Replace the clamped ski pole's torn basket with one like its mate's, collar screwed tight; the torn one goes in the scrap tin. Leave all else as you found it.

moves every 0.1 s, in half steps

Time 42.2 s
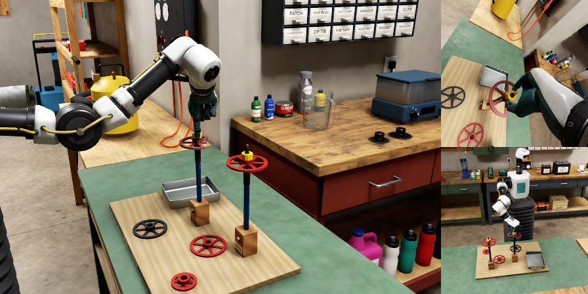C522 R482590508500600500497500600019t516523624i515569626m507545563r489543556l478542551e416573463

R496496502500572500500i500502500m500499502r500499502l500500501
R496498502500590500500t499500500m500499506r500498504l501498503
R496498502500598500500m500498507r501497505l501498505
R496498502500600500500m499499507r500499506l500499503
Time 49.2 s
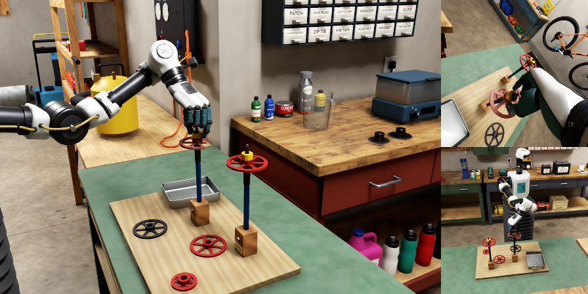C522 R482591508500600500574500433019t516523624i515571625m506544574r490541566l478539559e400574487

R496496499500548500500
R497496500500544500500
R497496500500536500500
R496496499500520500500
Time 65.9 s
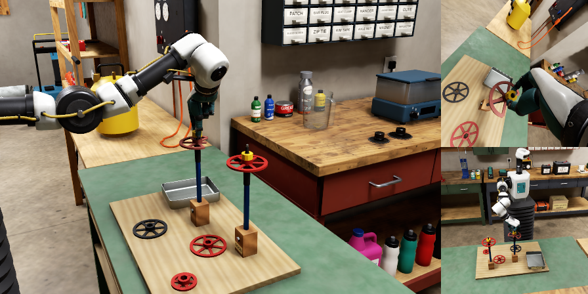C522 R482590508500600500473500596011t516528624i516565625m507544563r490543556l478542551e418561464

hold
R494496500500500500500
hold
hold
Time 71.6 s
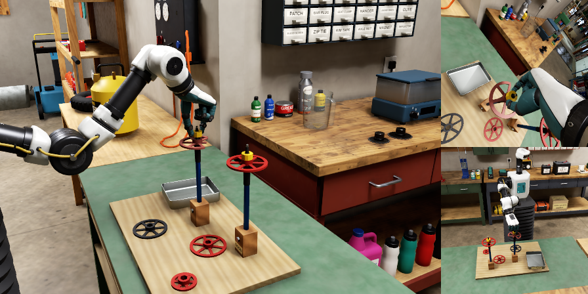C522 R481590508500600499560501580011t517528624i515565626m506544563r490542557l478541551e409587467

R500490497501390501500
R500490497504414501500
R499490499504438501500
R500490497501450501500
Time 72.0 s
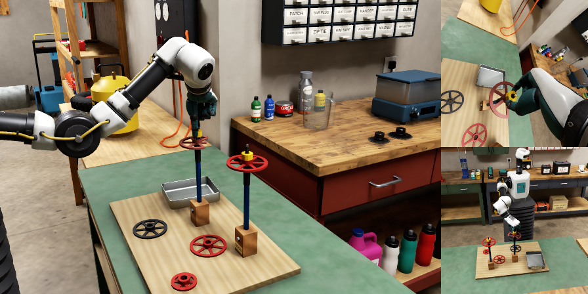C522 R481590508500600500500500600012t517528624i515564626m506545563r490542556l478542551e416574463

R500490497500452500500
R499492499500460500500
R499494499500478500500
hold
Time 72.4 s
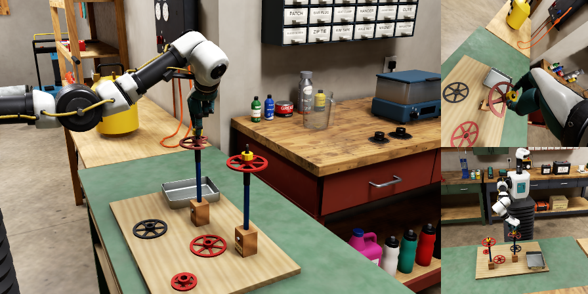C522 R482589508500600500473500596012t516528624i515565626m506545563r490542556l478542551e418560464

hold
hold
R497482497
R497468497
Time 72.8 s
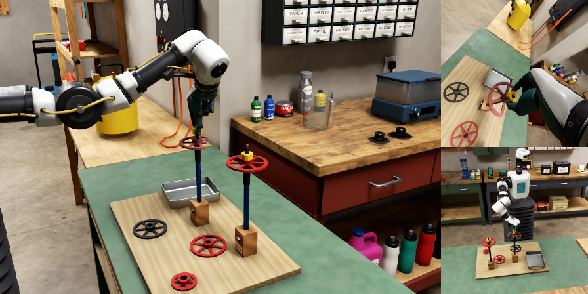C522 R482587508500600500473500596012t516528624i515564626m506545563r490542556l478542551e418559464

R497452500
R498446496500504500500
R504452474500510500500
R513470447500520500500
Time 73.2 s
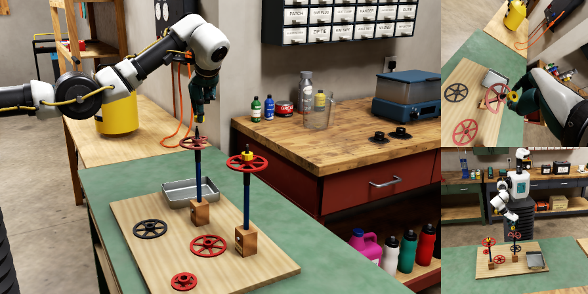C522 R483578505500600500477500597011t514528624i515564626m506545563r490542556l478542551e419553464

R520492421500530500500
R520512407499534501500
R511536407499532501500
R499556412500528500500
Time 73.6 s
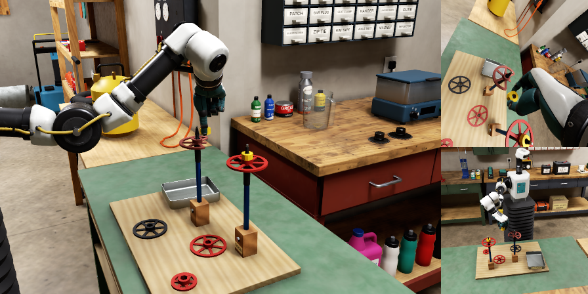C522 R487583486500600500500500600011t513528624i515564626m506545563r490542556l478542551e421568452

R483576430500520500500
R469586448500514500500
R459594465500508500500
R455596475500504500500
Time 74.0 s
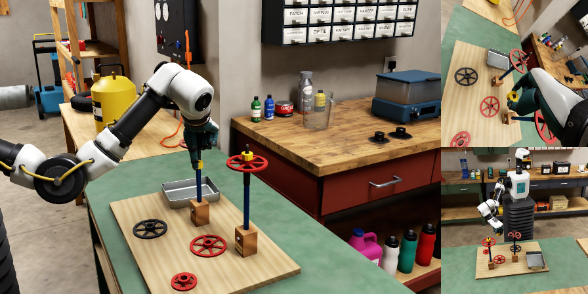C522 R482599476500600500509500600011t513528624i515564626m506545563r490542556l478542551e416589435

R454598485
R453598492500502500500
R453600498t503517495r499501499
R453598504501502501500
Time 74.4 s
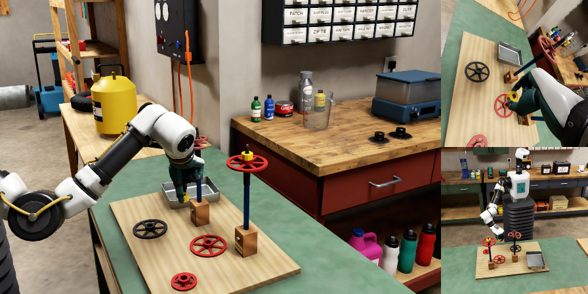C522 R472623474500600500511500599012t514528624i515564626m506545563r490543556l478542551e406605424

R457598512501506501500
R460598517500508500500
R464598521499508499500
R471590520500508500500
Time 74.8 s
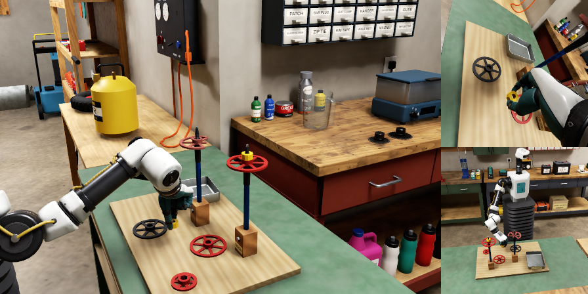C522 R464645478500600500516500599012t515528624i515564626m506545563r489543556l478542551e394615423

R480578517500506500500
R486562512500504500500
R492546506
R496530502
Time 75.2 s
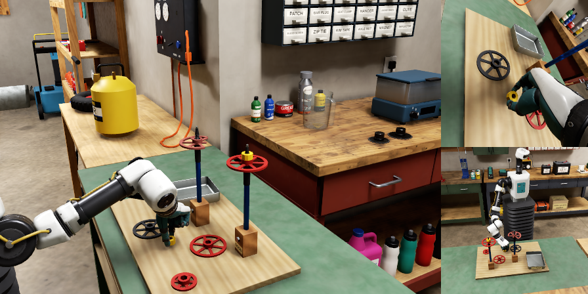C522 R462657480499600500519500598012t515528624i515564626m506545563r489543556l478542551e388620426

R497514500
hold
hold
R496498502500502500500t501513496i502486495
Rt501505499i501495499
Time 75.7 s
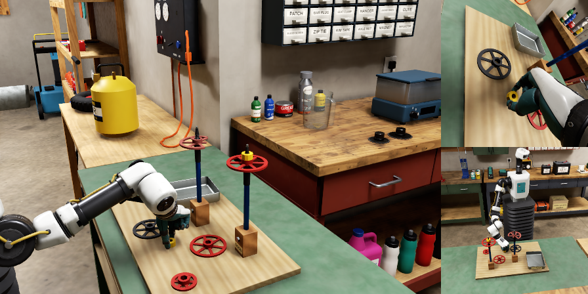C522 R462658480500600500519500598012t515528624i515564626m506545563r489543556l478542551e388620426

R497498500t500499500i500501500
Rt500497500i500504500
Rt500495500i500505500
Rt500492500i500510500m500498503r500498504l501498504
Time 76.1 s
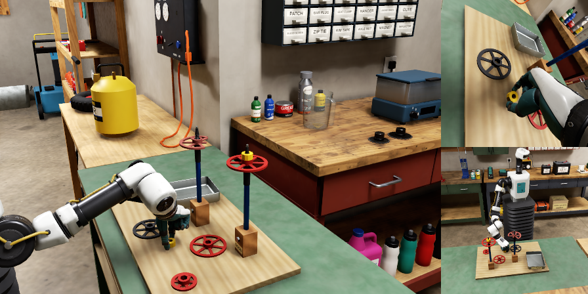C522 R462659480500600500520500598017t514523624i515567625m506545563r489543556l478542551e388621426

Rt501495500i500510500m500499506r500499504l500499503
Ri500510500r500498507l501498506
Ri500506500m500500506r500500504
Rt500501500m500500506l500500503
